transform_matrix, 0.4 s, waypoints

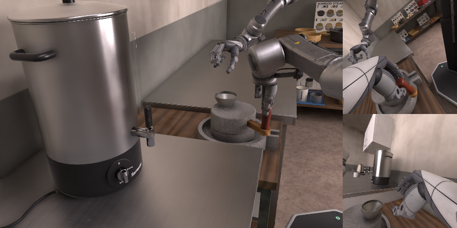R 474 -299 1027, 36 64 -68, 83 11 55, 42, tips 14 21 134, 26 80 136, 6 80 135, -11 44 71. L 410 -14 963, -3 -6 -100, 40 92 -6, 20, tips 15 -31 134, 26 -69 135, 7 -67 134, -11 -46 60. Base. Camera 787 820 1366, -8 -90 -42, -99 11 -5
right matrix: -0.430 0.827 0.362 0.474 0.758 0.113 0.643 -0.299 0.491 0.550 -0.675 1.027; gripper: 0.042; thumb: 0.014 0.021 0.134; index: 0.026 0.080 0.136; middle: 0.006 0.080 0.135; ring: -0.011 0.044 0.071
left matrix: -0.917 0.398 -0.030 0.410 0.399 0.915 -0.055 -0.014 0.005 -0.063 -0.998 0.963; gripper: 0.020; thumb: 0.015 -0.031 0.134; index: 0.026 -0.069 0.135; middle: 0.007 -0.067 0.134; ring: -0.011 -0.046 0.060
base: 0.000 0.000 0.000

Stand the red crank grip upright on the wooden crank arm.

right thumb: 0.014 0.022 0.134
left matrix: -0.917 0.398 -0.031 0.410 0.399 0.915 -0.054 -0.014 0.007 -0.062 -0.998 0.962; gripper: 0.025; thumb: 0.015 -0.029 0.134; index: 0.025 -0.071 0.136; middle: 0.007 -0.069 0.135
